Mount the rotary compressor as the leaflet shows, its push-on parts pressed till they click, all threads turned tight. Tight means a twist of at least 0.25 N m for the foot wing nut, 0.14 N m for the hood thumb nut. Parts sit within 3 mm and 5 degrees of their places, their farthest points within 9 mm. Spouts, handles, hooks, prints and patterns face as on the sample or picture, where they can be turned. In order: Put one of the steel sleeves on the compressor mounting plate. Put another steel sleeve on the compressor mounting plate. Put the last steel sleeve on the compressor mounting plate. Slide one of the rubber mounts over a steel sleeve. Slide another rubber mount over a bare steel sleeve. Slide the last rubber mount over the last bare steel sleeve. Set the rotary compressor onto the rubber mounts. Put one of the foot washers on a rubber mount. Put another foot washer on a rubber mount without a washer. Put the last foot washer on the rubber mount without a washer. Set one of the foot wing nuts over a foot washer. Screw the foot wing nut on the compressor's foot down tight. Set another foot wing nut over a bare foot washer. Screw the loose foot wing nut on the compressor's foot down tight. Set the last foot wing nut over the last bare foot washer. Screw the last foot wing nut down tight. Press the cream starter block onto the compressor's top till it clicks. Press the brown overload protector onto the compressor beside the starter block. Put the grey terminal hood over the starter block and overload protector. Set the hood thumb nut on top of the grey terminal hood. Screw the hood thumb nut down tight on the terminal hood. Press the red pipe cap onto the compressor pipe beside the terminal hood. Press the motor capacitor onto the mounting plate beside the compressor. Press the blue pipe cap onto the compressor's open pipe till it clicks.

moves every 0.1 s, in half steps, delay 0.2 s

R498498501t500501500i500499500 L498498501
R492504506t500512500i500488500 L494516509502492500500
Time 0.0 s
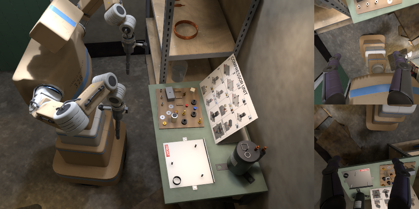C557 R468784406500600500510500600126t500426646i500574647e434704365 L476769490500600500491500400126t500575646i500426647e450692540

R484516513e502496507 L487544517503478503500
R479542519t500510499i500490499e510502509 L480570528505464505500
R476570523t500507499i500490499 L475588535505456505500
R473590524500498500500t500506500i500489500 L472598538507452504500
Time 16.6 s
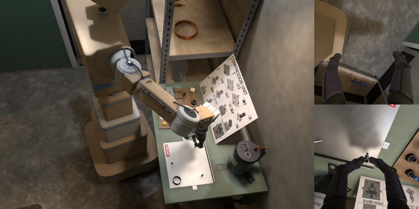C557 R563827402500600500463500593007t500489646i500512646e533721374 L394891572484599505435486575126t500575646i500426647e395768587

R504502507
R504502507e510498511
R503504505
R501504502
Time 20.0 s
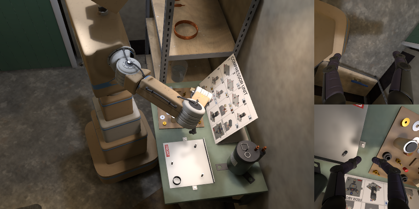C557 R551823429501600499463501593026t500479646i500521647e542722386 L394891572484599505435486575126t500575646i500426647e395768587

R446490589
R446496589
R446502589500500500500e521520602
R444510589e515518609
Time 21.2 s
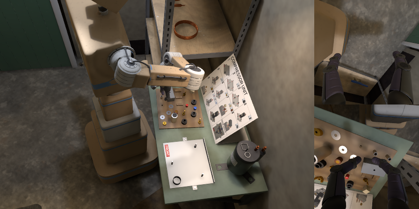C557 R522829479500600499462501592026t500479646i500521647e545737440 L394891573484599504435486575126t500575646i500426647e395768587

hold
hold
hold
hold
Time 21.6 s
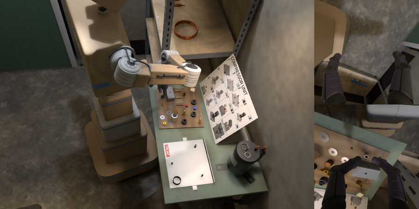C557 R520831482500600500462500592026t500479646i500521647e544738442 L394891573484599504435486575126t500575646i500426647e395768587

hold
R501498494
hold
hold
hold
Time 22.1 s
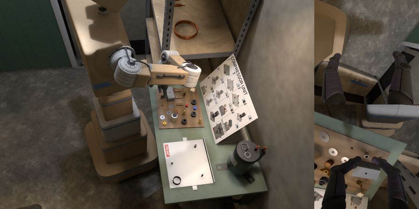C557 R520831482500600500462500593026t500479646i500521647e545738441 L394891573484599504435486575126t500575646i500426647e395768587

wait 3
R500514500
R500528500
R500532500
R500524498
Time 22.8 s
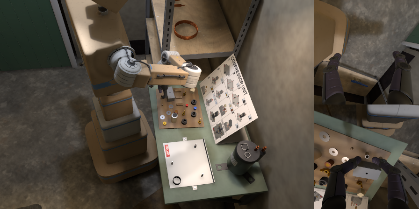C557 R520833482500600500462500592026t500479646i500521647e544740441 L394891573484599504435486575126t500575646i500426647e395768587

R499512498
R499502498
hold
hold
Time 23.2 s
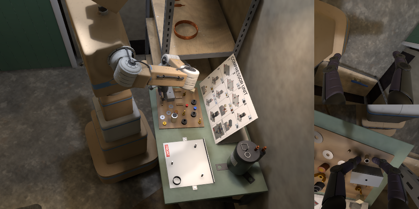C557 R520838482500600500462500592026t500479646i500521647e543742441 L394891573484599504435486575126t500575646i500426647e395768587

Rt500505500i500495500
hold
Rt500505500i500495500
Rt500505500i500495500
Rt500505500i500495500
Rt500505500i500495500
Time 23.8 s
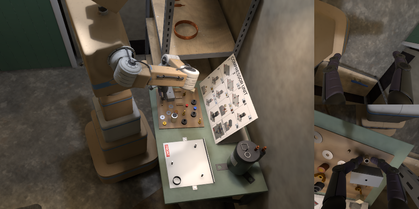C557 R520838482500600500462500592015t500484646i500516647e543742441 L394891573484599504435486575126t500575646i500426647e395768587

Rt500505500i500495500
Rt500502499i500495498
Rt500505497i500490495
Rt500508495i500486493
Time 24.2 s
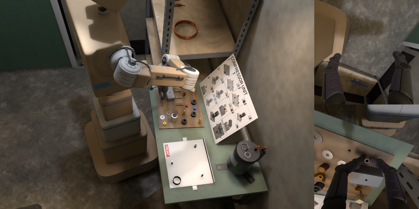C557 R520838482500600500462500592008t500488647i500513647e543742441 L394891573484599504435486575126t500575646i500426647e395768587

R499492498i500488495
R499482498t500509496
R500472494t500509497
R501464490
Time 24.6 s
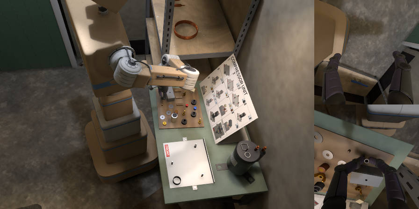C557 R520836482500600500462500592007t500488645i500512646e543741441 L394891573484599504435486575126t500575646i500426647e395768587

R502464469
R506468437e521474450
R509478409e522476421
R512486396e517482403
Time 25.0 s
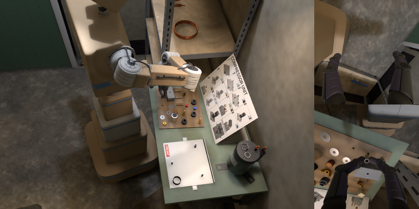C557 R521830478500600500462500592007t500489646i500512646e546737435 L394891573484599504435486575126t500575646i500426647e395768587

R511494391e507486392
R512496389
R512496389
R511498391
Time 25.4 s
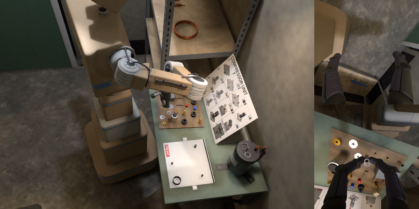C557 R524828453500600500462500592007t500489646i500512646e548733412 L394891573484599505435486575126t500575646i500426647e395768587

R512496388
R512496388
R512496389
R512496389
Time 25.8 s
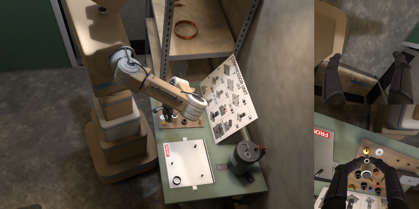C557 R526827430500600500462500592007t500489646i500512646e540729385 L394891572484599505435486575126t500575646i500426647e395768587

R511496391
R512498389
R511498391
R512498398
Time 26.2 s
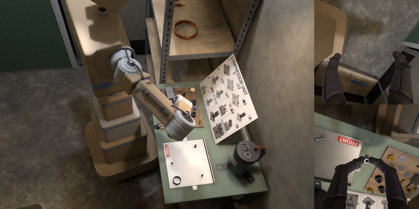C557 R529827409500600500462500593007t500489646i500512646e523722365 L394891572484599505435486575126t500575646i500426647e395768587

R510500404
R509500418
R507498432
R505498450
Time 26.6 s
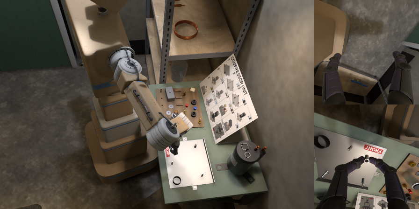C557 R532827386500600500462500592007t500489646i500512646e510717356 L394891572484599505435486575126t500575646i500426647e395768587

R502498468
hold
R500496498
hold
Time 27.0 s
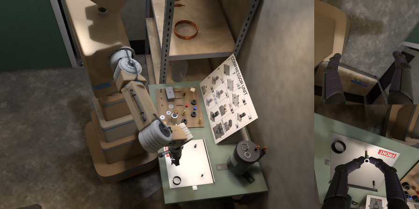C557 R532827378500600500462500592007t500489646i500512646e506715355 L394891572484599505435486575126t500575646i500426647e395768587

hold
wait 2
R499498504
R499498506
hold
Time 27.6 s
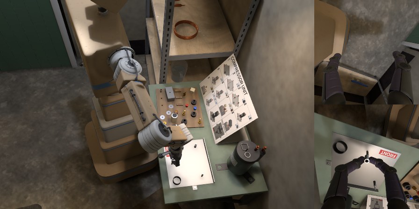C557 R533827378500600500462500592007t500489646i500512646e506715355 L394891572484599505435486575126t500575646i500426647e395768587

hold
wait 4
R500502502
R500508502
R500510502
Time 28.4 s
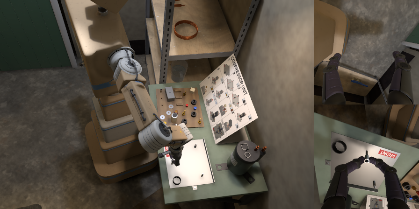C557 R533828379500600500462500592007t500489646i500512646e507715355 L394891572484599505435486575126t500575646i500426647e395768587

R500508502
R500506502
R500504502
R500502500
